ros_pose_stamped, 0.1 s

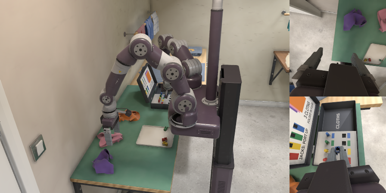R 264 -550 126, 14 -64 -76, -98 -22 0, 17. L 391 267 291, 0 0 -100, 0 -100 0, 94. Base. Camera -45 1204 1040, 24 -85 -47, -97 -24 -6
right_pose: {position: {x: 0.2642, y: -0.5496, z: 0.1256}, orientation: {x: 0.731, y: -0.586, z: 0.271, w: 0.220}}
right_gripper: {position: 0.0165}
left_pose: {position: {x: 0.3908, y: 0.2672, z: 0.2913}, orientation: {x: 1.000, y: 0.000, z: -0.001, w: 0.000}}
left_gripper: {position: 0.0940}
base: {forward: 0.0000, left: 0.0000, turn_left: 0.000}

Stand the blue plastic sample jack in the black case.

right_pose: {position: {x: 0.2555, y: -0.5784, z: 0.1220}, orientation: {x: 0.682, y: -0.610, z: 0.298, w: 0.272}}
right_gripper: {position: 0.0100}
left_pose: {position: {x: 0.3908, y: 0.2672, z: 0.2913}, orientation: {x: 1.000, y: 0.000, z: 0.000, w: 0.000}}
